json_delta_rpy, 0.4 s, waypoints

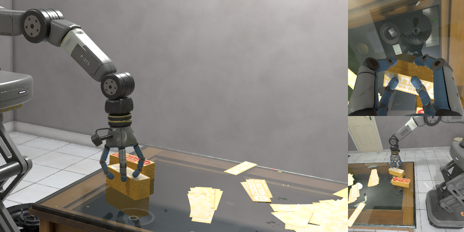R 564 -37 62, 12 -2 -99, -53 84 -8, 38, tips 0 -30 123, 30 0 123, 0 22 120, -29 0 123. Camera 1224 -1217 554, -40 89 -24, 91 42 6

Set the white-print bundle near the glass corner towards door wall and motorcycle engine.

{"arm": {"position": {"x": -0.8, "y": 2.0, "z": 2.0}, "rotation": {"roll": -0.4, "pitch": -0.2, "yaw": -0.1}, "grip": 0.58, "thumb": {"thumb_x": 0.0, "thumb_y": -12.1, "thumb_z": 0.0}, "index": {"index_x": 12.2, "index_y": 0.0, "index_z": 0.0}, "middle": {"middle_x": 0.0, "middle_y": 33.8, "middle_z": 4.0}, "ring": {"ring_x": -12.4, "ring_y": 0.0, "ring_z": 0.6}}}
